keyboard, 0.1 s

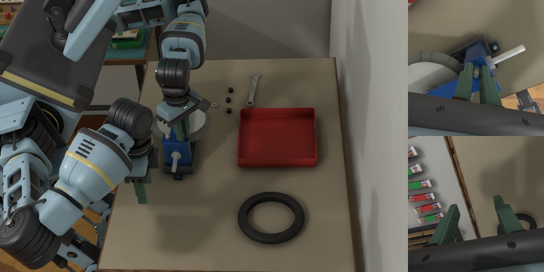R -227 1086 1063, -1 100 0, 9 0 100, 52. L -160 1197 1365, 0 100 0, -72 0 -69, 12. Base. Camera 1322, -6 66 75, 100 9 0

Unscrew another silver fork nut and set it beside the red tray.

L> q12 x12
